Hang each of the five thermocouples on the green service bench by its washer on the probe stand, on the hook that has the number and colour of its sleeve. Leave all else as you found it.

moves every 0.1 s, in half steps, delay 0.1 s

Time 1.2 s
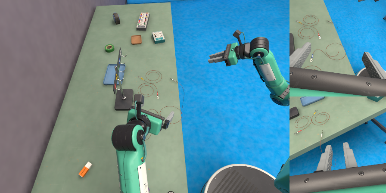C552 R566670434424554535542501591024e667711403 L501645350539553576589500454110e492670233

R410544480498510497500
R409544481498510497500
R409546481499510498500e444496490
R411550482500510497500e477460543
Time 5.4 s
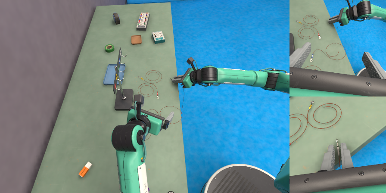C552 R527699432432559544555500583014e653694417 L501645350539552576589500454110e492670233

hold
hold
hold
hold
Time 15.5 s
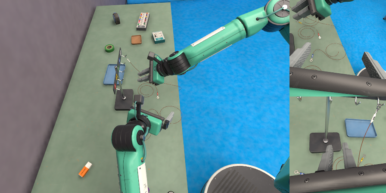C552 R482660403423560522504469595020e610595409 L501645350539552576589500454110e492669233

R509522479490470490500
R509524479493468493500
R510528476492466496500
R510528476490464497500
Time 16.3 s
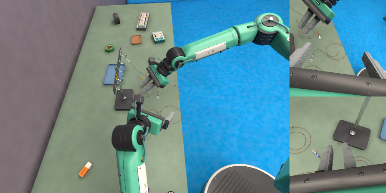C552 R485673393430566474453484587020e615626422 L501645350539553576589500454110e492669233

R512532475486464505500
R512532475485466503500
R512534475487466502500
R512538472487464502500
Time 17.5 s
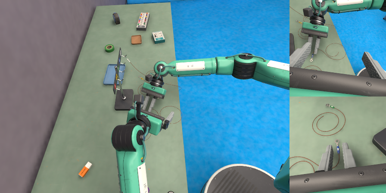C552 R488696379461556427412500547020e602656407 L501645350539552576589500454110e492669233

R504498499500500500500
R504498499500500500493
R502498496
R501500494
R501502492
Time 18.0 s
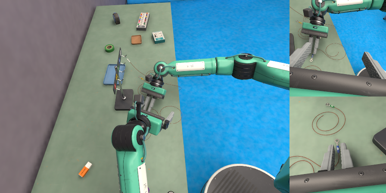C552 R488696378461556427412500547013e602656407 L501645350539552576589500454110e492669233

R501502492
R501502492
R501502492
R501502494
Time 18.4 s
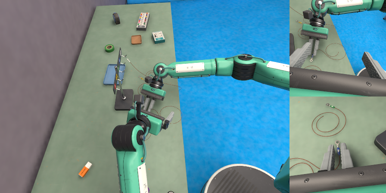C552 R487697377461556427412500547013e602656406 L501646350539552576589500454110e492669233

R502504499
R503506500
R504504499
R504504499
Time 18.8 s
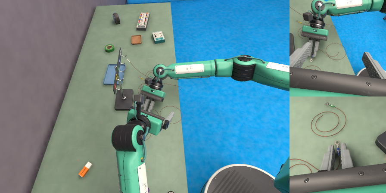C552 R487698376461556427412500547013e601657405 L501646350539552576589500454110e492669233

R506504501
R504498499
hold
hold
hold
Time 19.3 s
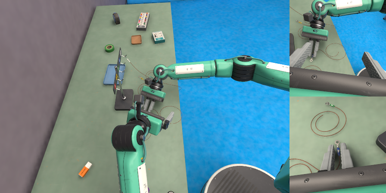C552 R487698376461556427412500547013e601657405 L501645350539552576589500454110e492669233

hold
hold
hold
R503500500500500500487
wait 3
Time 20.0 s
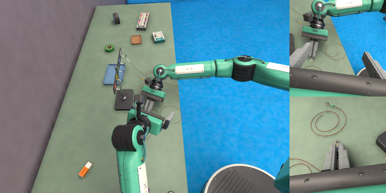C552 R487698376461556427412500547005e601657405 L502645350539552576589500454110e492669233

hold
hold
R505480504500508500500
R508456511498516501500
R518428526497526502500
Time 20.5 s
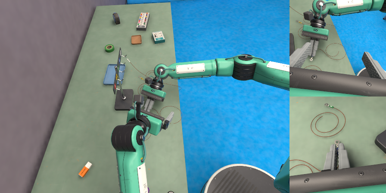C552 R487694378457555429414500552005e605656410 L501646350539552576589500454110e492669233

R528412539495534503500
R533404547493536505500
R532406553493536505500
R522408556496536505500
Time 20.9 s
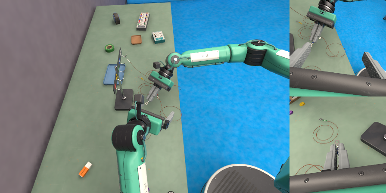C552 R493675388438552441431500572005e621647425 L502645350539552576589500454110e492669232

R510408559496536505500
R495408559496538505500
R482408561496538505500e511422509 Le499500506
R467408560499538506500e492420496
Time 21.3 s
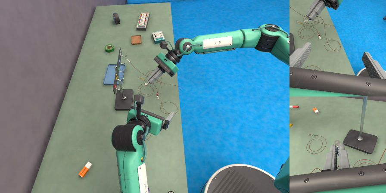C552 R492656401422548459454500589005e629632430 L502645350539552576589500454110e492669232

R457414560499538506500e480426485
R448430551499534506500e467434474
R444448542499530506500e455452468
R451472524500522503500
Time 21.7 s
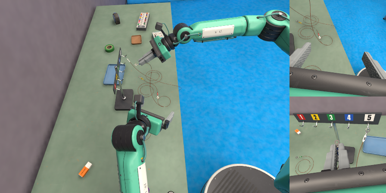C552 R481640412413544479477500597005e623618426 L501645350539552576589500454110e492669232

R464490511501514502500
R481498504501508502500
hold
hold
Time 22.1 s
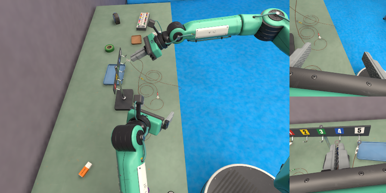C552 R475639413411544486484500599005e618615422 L501646350539552576589500454110e492669232

hold
hold
hold
R503500498
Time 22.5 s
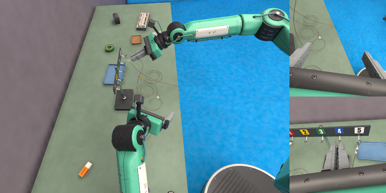C552 R476639413411544486484500599005e618615422 L501645350539552576589500454110e492669232

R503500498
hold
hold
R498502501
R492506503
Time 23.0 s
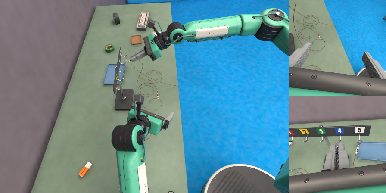C552 R475640413411544486484500599005e618616422 L501645350539552576589500454110e492669232

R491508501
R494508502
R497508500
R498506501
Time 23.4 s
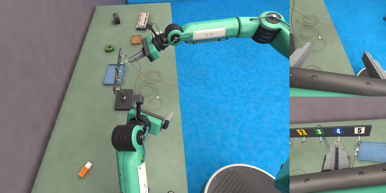C552 R473642414411544486484500599005e616618421 L501646350539552576589500454110e492669232

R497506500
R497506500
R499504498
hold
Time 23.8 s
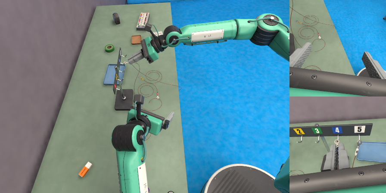C552 R472644414411544486484500599005e614620420 L501645350539552576589500454110e492669232

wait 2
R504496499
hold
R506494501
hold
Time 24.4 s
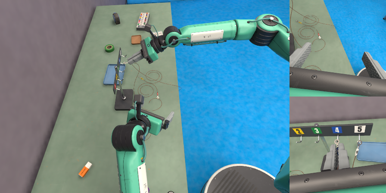C552 R472644414411544486484500599005e615619421 L501646350539552576589500454110e492669232

hold
hold
R502502499
R502504499500500500515
R502504499
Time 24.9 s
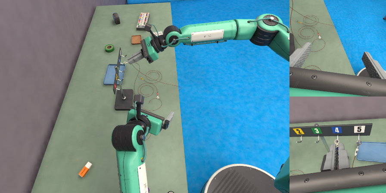C552 R472644414411544486484500599005e614620420 L501645350539552576589500454110e492669232

hold
hold
hold
hold
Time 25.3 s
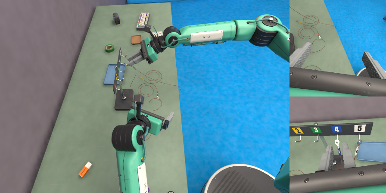C552 R471645414411544485484500599020e614620420 L501645350539552576589500454110e492669232

hold
hold
hold
hold
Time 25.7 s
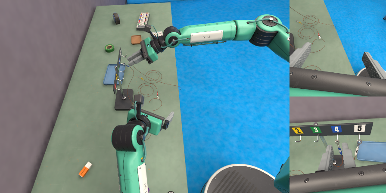C552 R472645414411544485484500599020e614620420 L501645350539552576589500454110e492669232

hold
hold
hold
hold
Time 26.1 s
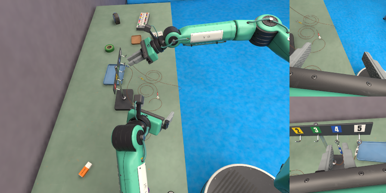C552 R472645414411544485484500599020e614620420 L501645350539552576589500454110e492669232

hold
hold
hold
hold
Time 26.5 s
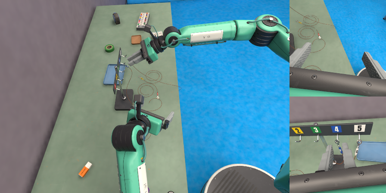C552 R472645414411544485484500599020e614620420 L501645350539552576589500454110e492669232

hold
R524498500500494497500
R546500499503488493500
R565508498502480489500
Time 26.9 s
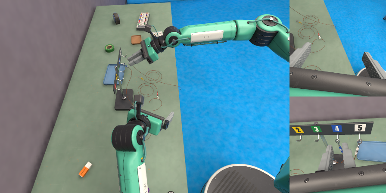C552 R474645414413546483481500598020e618620423 L501646350539552576589500454110e492669232

R574520494504472485500
R576528493506470484500
R572530491507468483500
R571534489507468483500
